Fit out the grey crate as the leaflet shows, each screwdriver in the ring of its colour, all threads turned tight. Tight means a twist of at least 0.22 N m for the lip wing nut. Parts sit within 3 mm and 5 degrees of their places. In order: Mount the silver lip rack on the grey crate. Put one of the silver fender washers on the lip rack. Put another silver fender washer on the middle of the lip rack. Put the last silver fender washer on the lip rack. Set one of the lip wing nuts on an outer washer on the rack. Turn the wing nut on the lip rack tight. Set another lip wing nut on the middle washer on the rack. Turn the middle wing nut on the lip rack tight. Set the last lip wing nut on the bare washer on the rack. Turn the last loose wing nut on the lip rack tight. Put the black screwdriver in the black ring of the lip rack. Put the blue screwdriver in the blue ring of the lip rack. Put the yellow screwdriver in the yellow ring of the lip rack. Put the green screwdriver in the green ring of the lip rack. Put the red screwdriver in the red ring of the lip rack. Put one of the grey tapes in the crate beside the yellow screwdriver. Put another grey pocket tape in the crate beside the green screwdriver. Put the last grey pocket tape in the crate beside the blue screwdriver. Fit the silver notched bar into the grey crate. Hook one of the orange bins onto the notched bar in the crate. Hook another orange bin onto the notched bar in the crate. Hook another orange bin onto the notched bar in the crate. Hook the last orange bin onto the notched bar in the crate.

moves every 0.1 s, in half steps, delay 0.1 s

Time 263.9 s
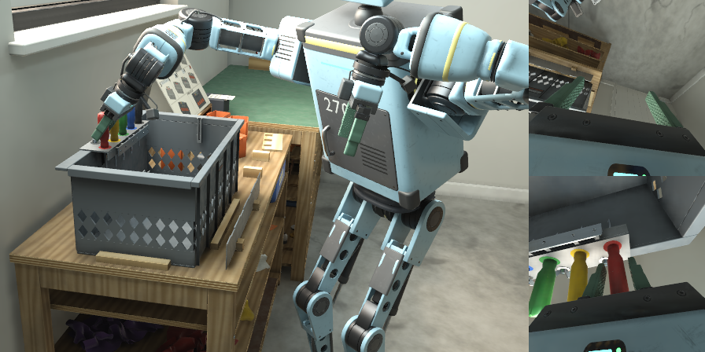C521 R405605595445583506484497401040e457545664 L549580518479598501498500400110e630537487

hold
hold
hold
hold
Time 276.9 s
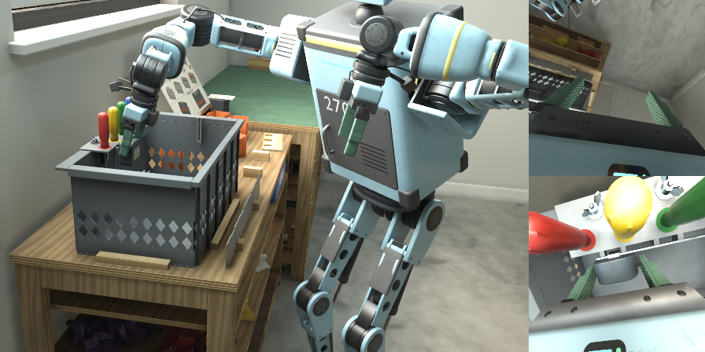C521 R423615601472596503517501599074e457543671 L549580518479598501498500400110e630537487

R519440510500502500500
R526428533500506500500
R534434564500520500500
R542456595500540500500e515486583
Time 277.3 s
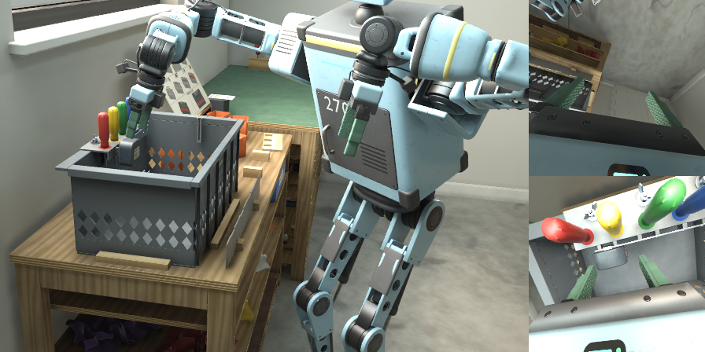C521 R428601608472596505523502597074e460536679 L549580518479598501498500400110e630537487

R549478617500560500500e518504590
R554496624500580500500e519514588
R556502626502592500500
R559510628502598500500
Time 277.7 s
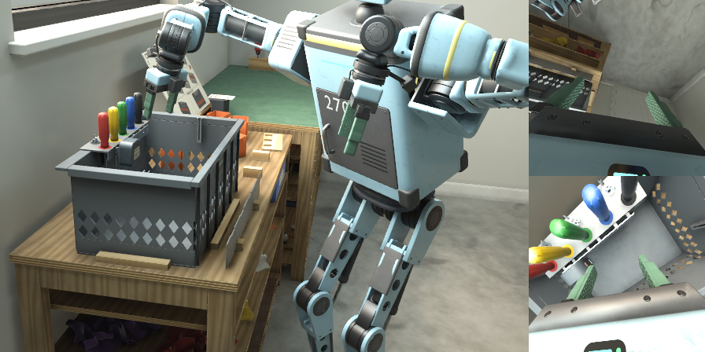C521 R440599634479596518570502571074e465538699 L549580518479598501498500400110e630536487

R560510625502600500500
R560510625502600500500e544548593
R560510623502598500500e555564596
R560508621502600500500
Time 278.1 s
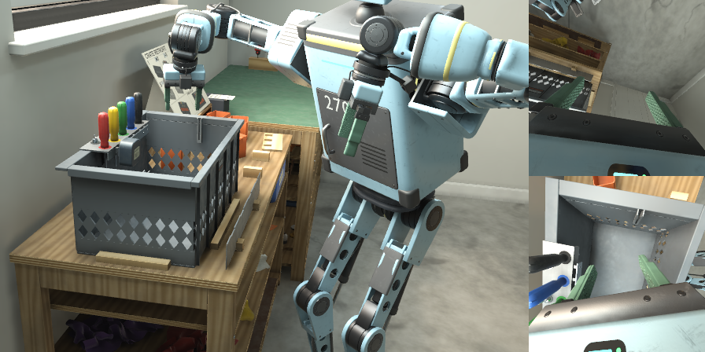C521 R453601660497596527600502507074e474547719 L549580518479598501498501400110e630537487

R554506606502588500500
R537506570502558500500
R521506542502536500500
R516504532502530498500
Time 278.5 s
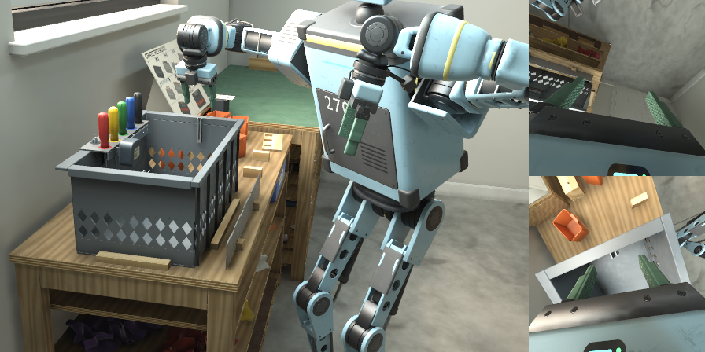C521 R462602676510596526592501460074e486559732 L549580519479598501498500400110e630537487

R516504530502528498500
R516504532500526500500e529512524
R516502532500526500500e533502524 Le500498502
R523504541500536500500e544504531
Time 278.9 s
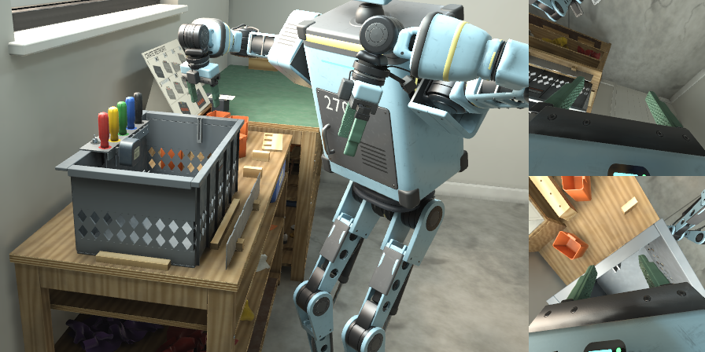C521 R465603683516596523581501442074e493562737 L549580519479598501498500400110e630536487

R537510572500562500500e583514548 Le500500502
R551518600500584500500e622522559
R557528614500594500500e638528551 Le498508498
R554534610500594500500e638530535
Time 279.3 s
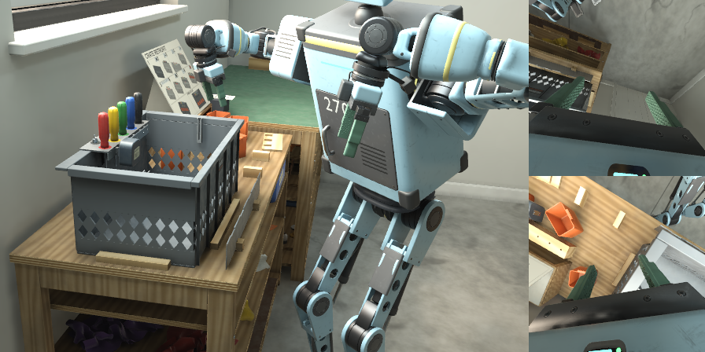C521 R475606702526596511538500407074e516566747 L549579519479598501497500400110e630537487

R552544606502592500500e636530521
R550544605502592500500e630524509
R550546605500592500500
R548546605500590500500
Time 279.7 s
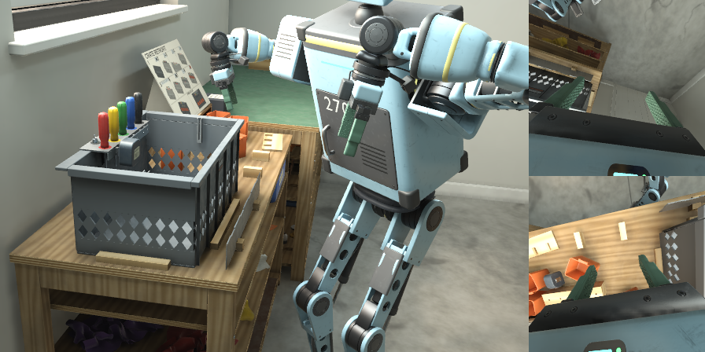C521 R486616725527596491469500405074e544572750 L549579518479598501498500400110e630537487

R546546605502590500500
R544544605502590500500
R544544605502590500500
R542544608502590502500
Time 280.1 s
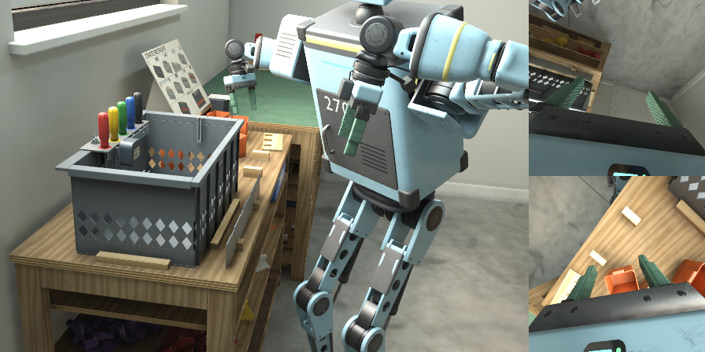C521 R496626748517595475416500446074e562577746 L549580518479598501498500400110e630537487

R542546610502590502500
R542544610502588502500
R540544610502584502500
R538540604502572500500
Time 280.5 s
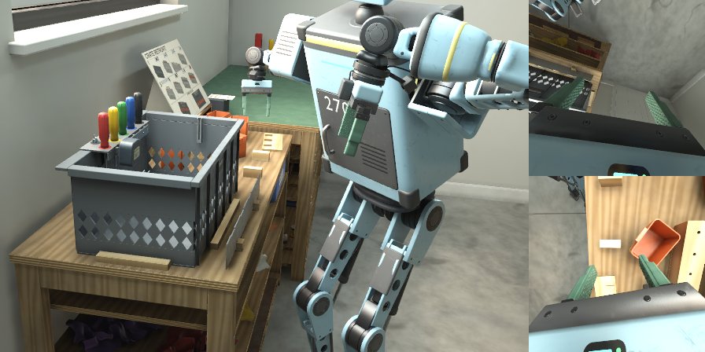C521 R506635772497595470400500509074e569582742 L549580518479598501498500400110e630537487

R535534596502552500500
R529526581502532500500e474512505
R520518560502518502500e473506510
R511510539e481500507
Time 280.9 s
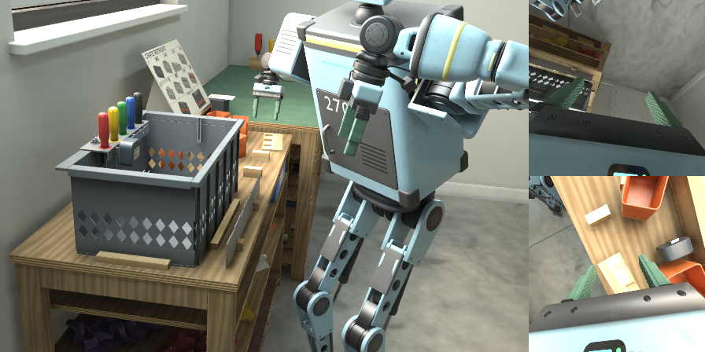C521 R514642789489595472408500538074e565585742 L549580518479598501498500400110e630537487

R505502520502500500500
hold
hold
hold
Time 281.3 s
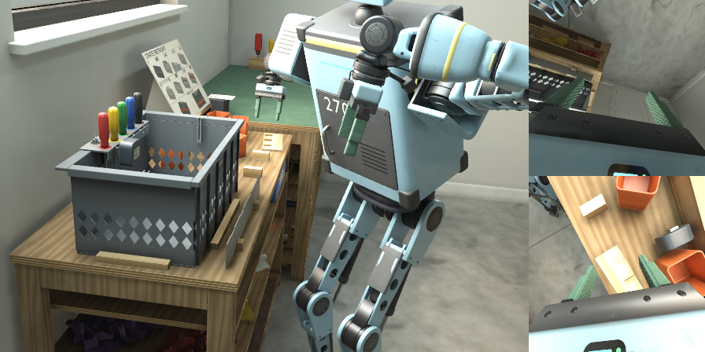C521 R514642791489596473408500538074e563584743 L549580518479598501498500400110e630538487

hold
B499499502
B493494510
B483486523
B472478537
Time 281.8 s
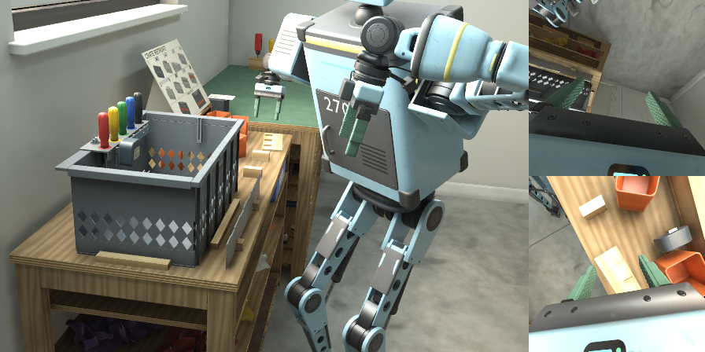C521 R511642792489596473407500536074e560584746 L551580519479598501499501400110e635538492

R501506508 B465472548
B461468554
B461468554
B465471548
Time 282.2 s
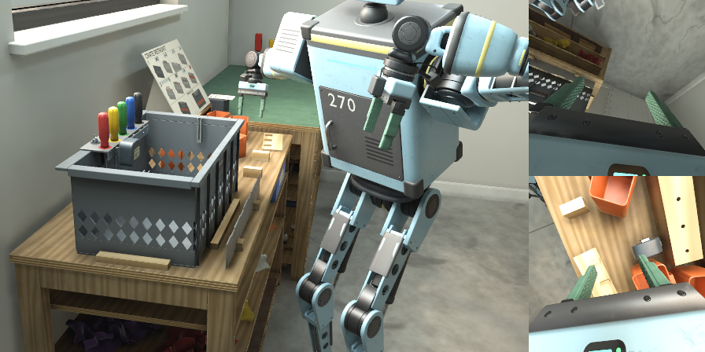C521 R492642799493596471403500523074e546584761 L571580536479598497514500401110e659538521

B471476540
B480483528
B491492514
hold
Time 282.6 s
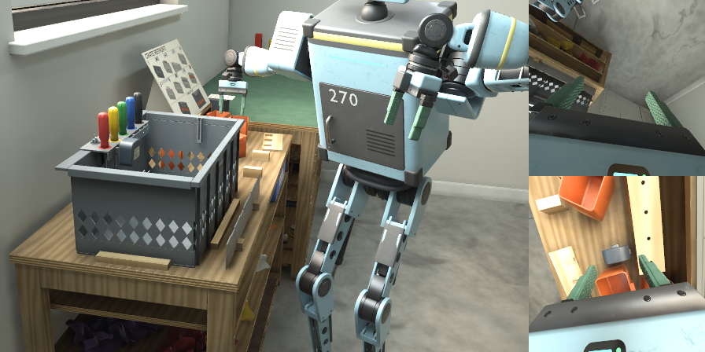C521 R477643803497595470401500512074e537584769 L584579550480598495524500403110e670538540

hold
hold
hold
hold
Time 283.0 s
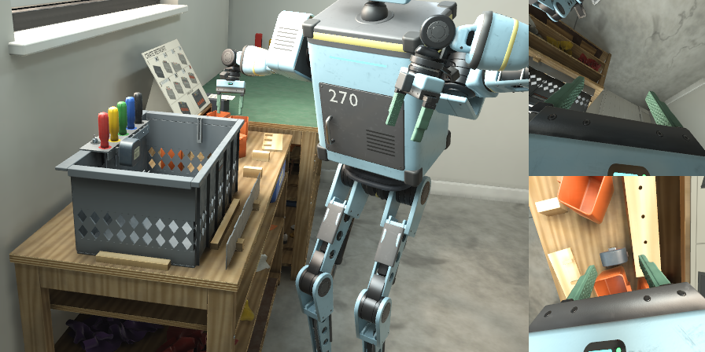C521 R477642801497596471401500512074e537584768 L584580548480598495524501403110e670538539

hold
hold
hold
hold
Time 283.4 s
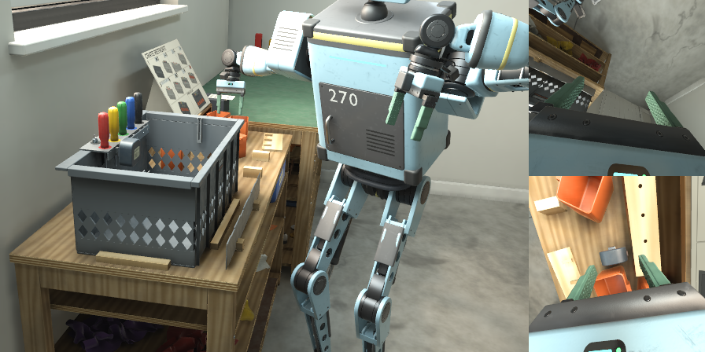C521 R477642802497596471401500512074e537584768 L584580548480598495524500403110e670538539

R502522502
R504542503
R504544499500502500500
R502532498
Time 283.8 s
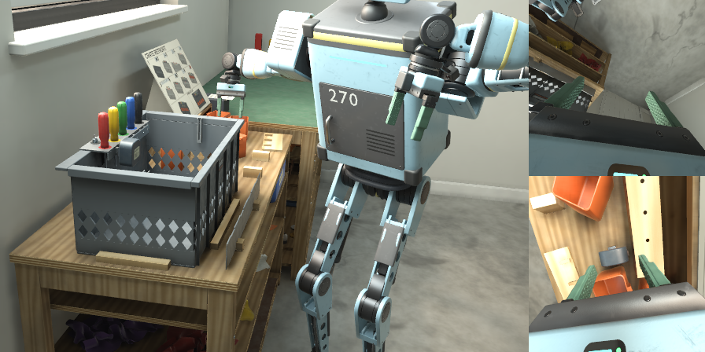C521 R478648802497596471401500512074e536587767 L584580548480598495524500403110e670538539

R502518498
hold
hold
R500500500
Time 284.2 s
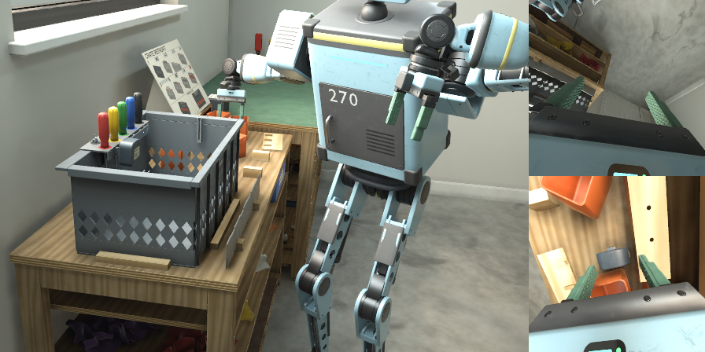C521 R478651802496596471401500513074e536588767 L584580548480598495524500403110e670538539

R502502500
R510514503
R517526504500502500500
R512520502
hold
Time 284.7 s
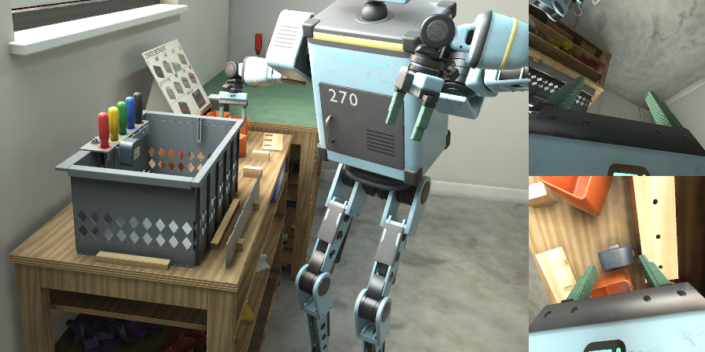C521 R480655802496596471401500514074e537590766 L584580548480598495524500403110e670538539

R500500500
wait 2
R500504500
R500508498
R499512496
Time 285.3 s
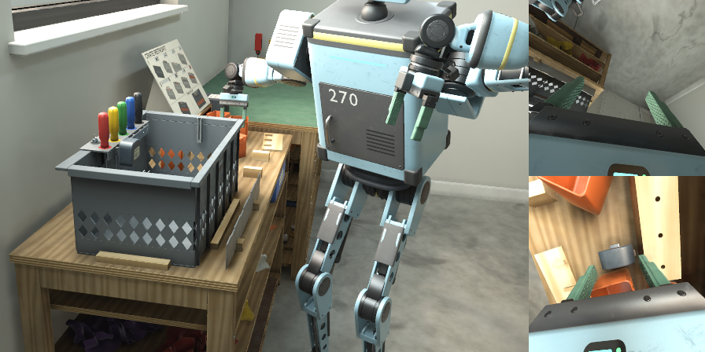C521 R480656802496596471401500514074e537590766 L584580548480598495524500403110e670538539

R499512496
R499512496
R499510496
R499510496
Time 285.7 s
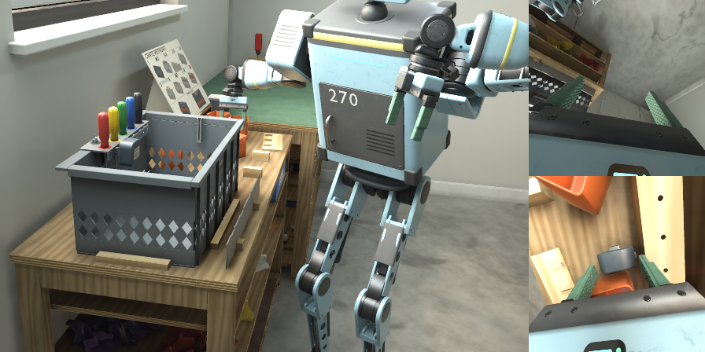C521 R480659801496596471401500514074e537591766 L584580548480598495524500403110e670538539

R499510496
R500512498
R500512498
R499512496
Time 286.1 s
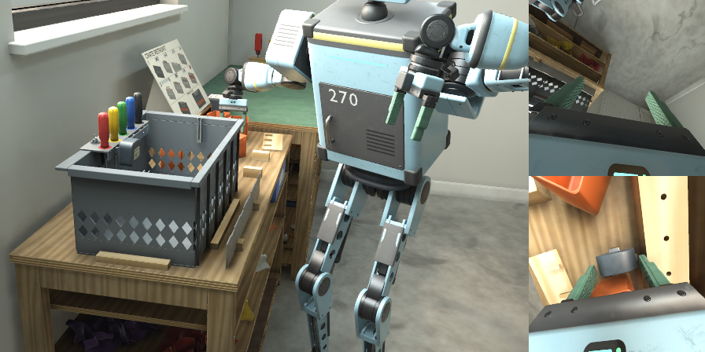C521 R480661800496596471401500514074e537593765 L584580548480598495524500403110e670538539

R499510496502500502500
R502510498
R502510498500498500500
R504512498500496500500
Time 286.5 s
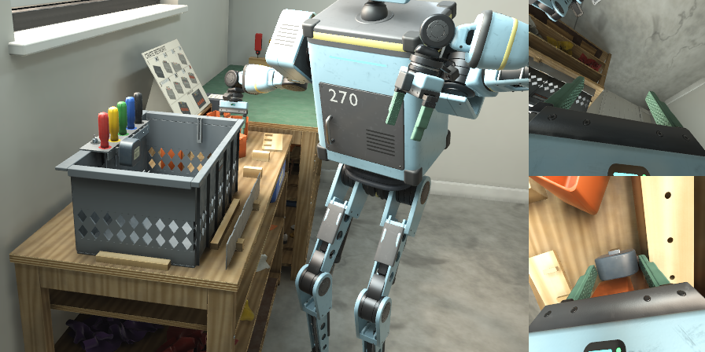C521 R480663800496596471401500513074e537594764 L584580548480598495524500403110e670538539

R503510496500496500500
R500500500500500500500
hold
hold
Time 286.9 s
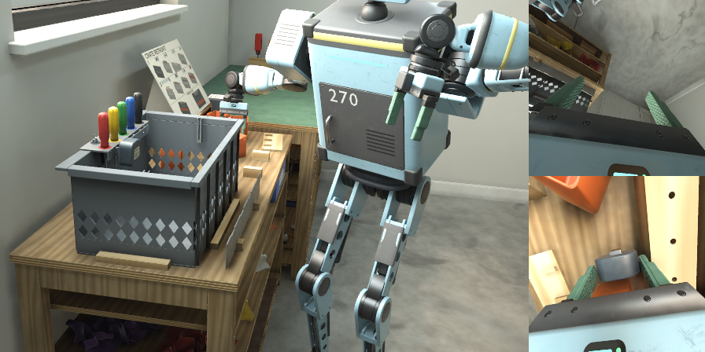C521 R480664800495596472401499513074e538594764 L584580548480598495524500403110e670538539

hold
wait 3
R500500500500500498477
hold
hold
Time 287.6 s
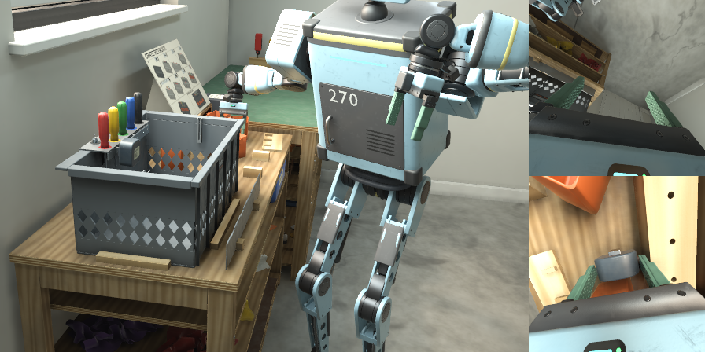C521 R480664800496596472401500512068e537594764 L584580548480598495524500403110e670538539

hold
hold
hold
R506474497
R509446493
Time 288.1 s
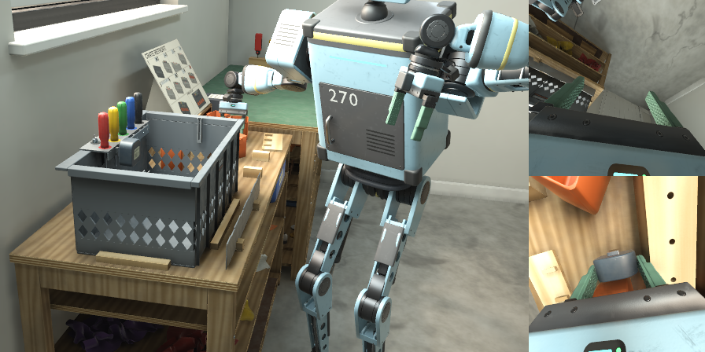C521 R481662799496596472401500513067e538593765 L584580548480598495524500403110e670538539

R503420473500496500500
R492408451498490500500
R483406428498474500500
R480414410498454500500
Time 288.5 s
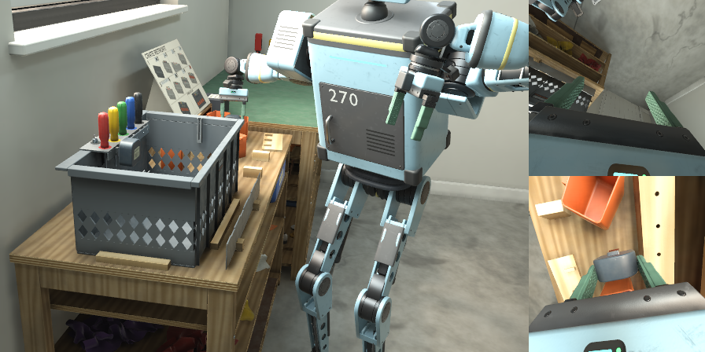C521 R479643790499596472400500503067e546587767 L584580548480598495524500403110e670538539

R476426394498432500500
R476436388498416498500
R473444386500406498500
R473446386498402498500
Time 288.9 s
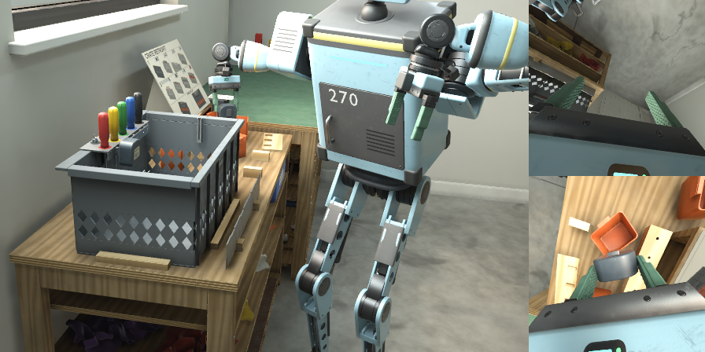C521 R474629767515596476415500448067e541581769 L584580548480598495524500403110e670538539

R473448386498402498500
R471448385498400498500
R471448387500400498500
R469446387500402498500
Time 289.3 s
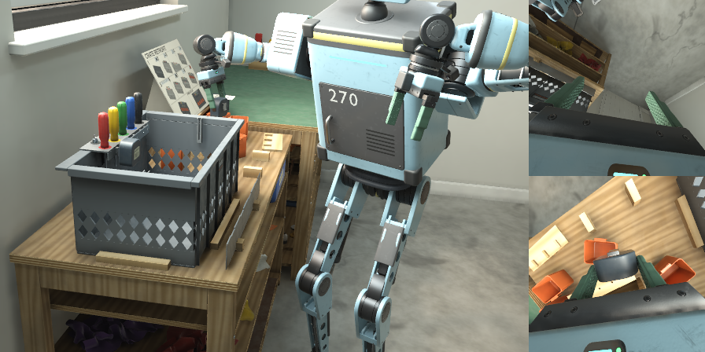C521 R468618743528596493473501404067e525575770 L584580548480598495524500403110e670538539

R468448389498404500500
R466448389498402500500e386468472
R465448387500402500500e378454459
R465448387500404498500e381446451
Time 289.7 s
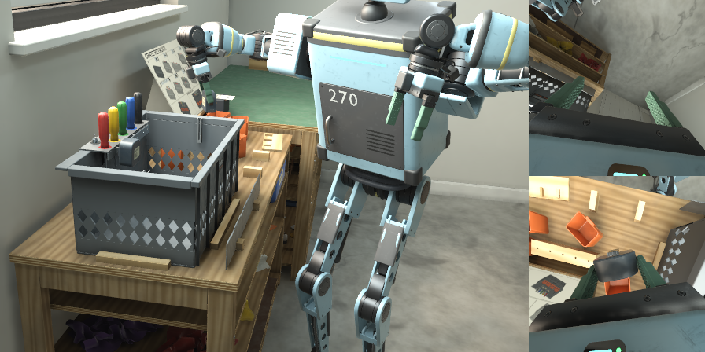C521 R461607719525596513544501410067e500567765 L584580548480598495524500403110e670538539

R465452386500404498500e383448436
R463456386498404500500e394452427
R461472384498402500500e400472416
R463480382498402500500e410488411
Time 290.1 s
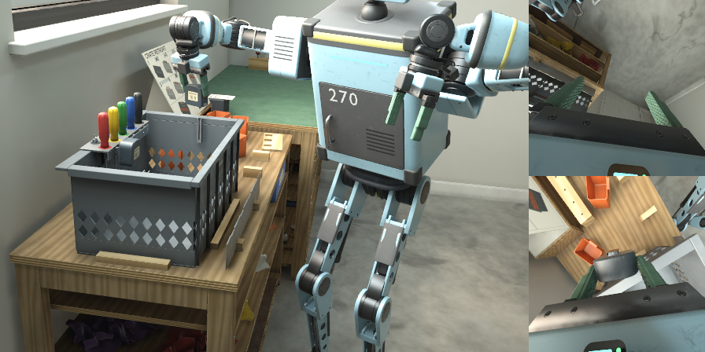C521 R453598694510596526593501463067e476558749 L584580548480598495524500403110e670538539

R460484380498400500500
R460490378500400500500
R460494378500402500500e442482407
R462494378500402500500
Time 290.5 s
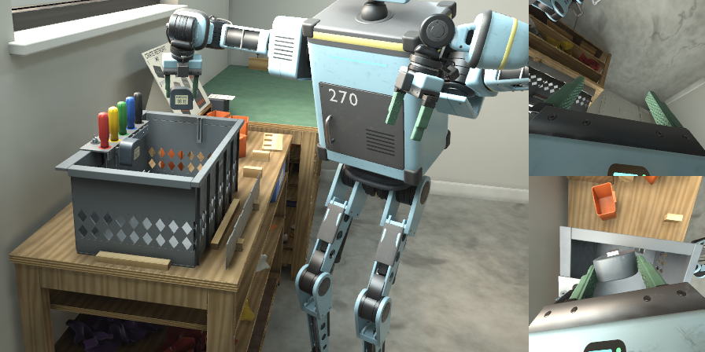C521 R444596668489596526593501536067e461555728 L584580548480598495524500403110e670537539

R462496376498400500500
R462502378500404500500
R460506374500408500500e478454424
R460514378498418500500e488428423
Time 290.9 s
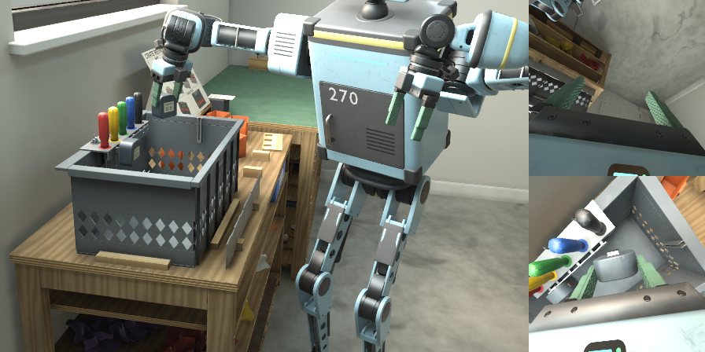C521 R436596641476596513548501588067e454550710 L584580548480598495524500403110e670537539

R455522389498438500500e492448424
R459530413498464500500
R472546453498484500500
R482536482
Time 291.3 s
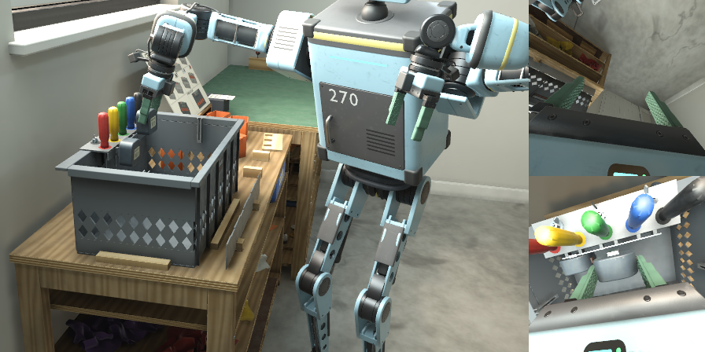C521 R428603622473596503517501599067e453544696 L584580548480598495524500403110e670537539

R492522499
hold
hold
hold
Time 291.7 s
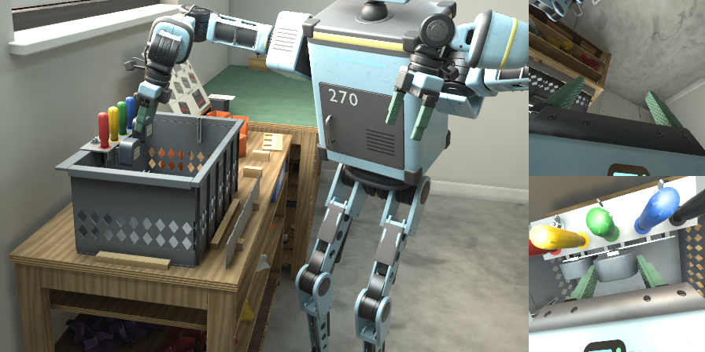C521 R427606622472596502517502598067e452544696 L584580548480598495524500403110e670537539

R498500502
R496502502
R494506501502500498500
R494508501
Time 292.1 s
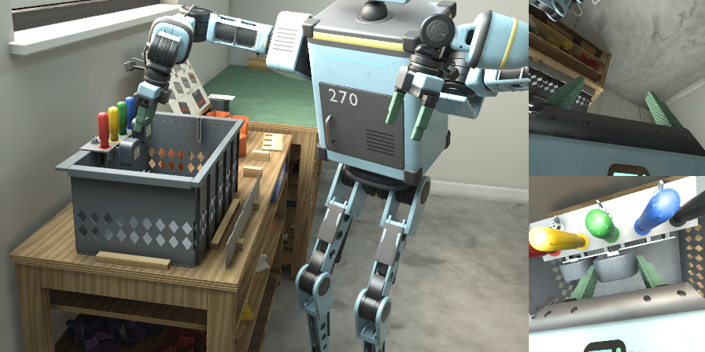C521 R427607622473596503517502598067e452545695 L584580548480598495524500403110e670537539

R496508501
R498508500e501492496
R498508500e501488496
R498508500e501488494
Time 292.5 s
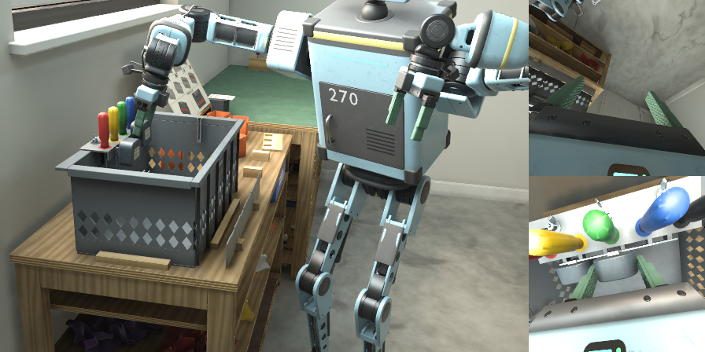C521 R426608622474596503517502599067e453543695 L584579548480598495524500403110e670537540

R498514502e500498498
R498506498
R500498500500500500500
L500502500
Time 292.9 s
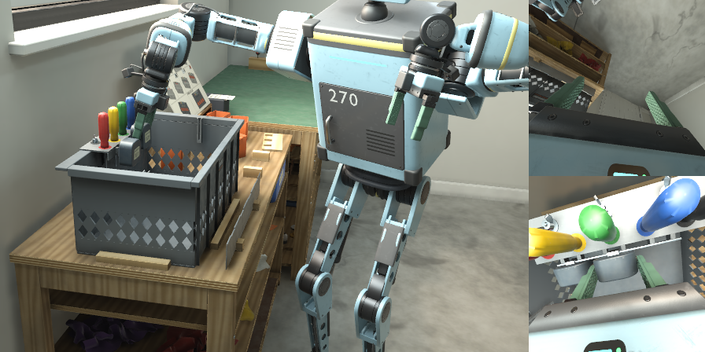C521 R426610622474596503517501599067e452543694 L584580548480598495524500403110e670538539

hold
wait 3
R498500500
R498504500
R498508500
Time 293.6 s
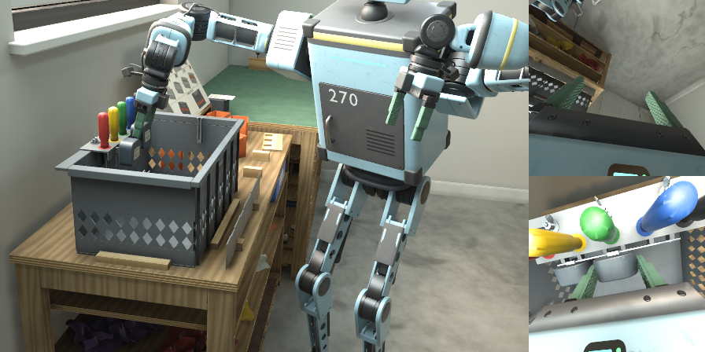C521 R426610622474596503517501599067e452543694 L584580548480598495524500403110e670538539

R498510500
R498510500
R498512500
R498512500
